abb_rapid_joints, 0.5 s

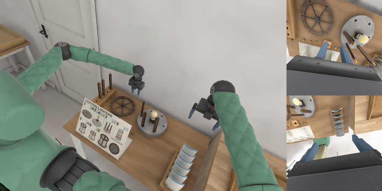R joints 3 113 10 115 115 -91 27, 569 -551 1350, 0 0 -100, 0 -100 0, 110. L joints 92 21 -98 92 -89 82 74, 798 -64 1056, 1 0 -100, 5 -100 0, 40. Torso joints 774. Base. Camera 2 -463 1981, 63 26 -73, 49 -86 11
T_ROB_R: MoveAbsJ [2.8,112.7,9.6,115.1,115.4,-90.8,26.7], vmax, fine, tool0;
T_ROB_R: g_MoveTo 110.0;
T_ROB_L: MoveAbsJ [91.8,20.5,-98.0,91.7,-89.2,81.9,73.6], vmax, fine, tool0;
T_ROB_L: g_MoveTo 40.0;
Set_torso [774.3];
Set_base [0.0,0.0,0.0];

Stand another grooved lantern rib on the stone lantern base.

T_ROB_R: MoveAbsJ [3.0,112.7,9.6,114.8,115.6,-91.1,26.5], vmax, fine, tool0;
T_ROB_L: MoveAbsJ [93.4,33.2,-99.3,99.7,-88.8,81.7,67.6], vmax, fine, tool0;
Set_torso [770.6];
